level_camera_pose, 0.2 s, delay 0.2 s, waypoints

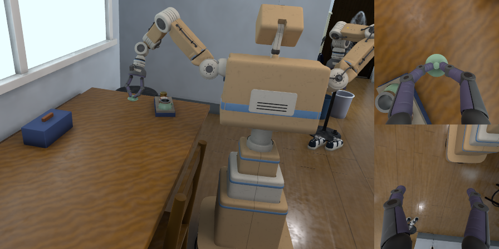R 818 506 1676, -1 100 -10, -100 0 10, 126, tips 0 -74 146, 0 74 147. L -234 587 1551, -13 90 -42, -96 -1 27, 10, tips 0 13 146, 0 -13 146. Base. Camera 698, 3 43 90, 100 -7 0
R705626669499600490400500510126t500500500i500500500 L441647638487590458404499527010t500500500i500500500 B500500500

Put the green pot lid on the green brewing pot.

R705627669499600491400500510126 L465643645501590457400500497000t500491496i500514494
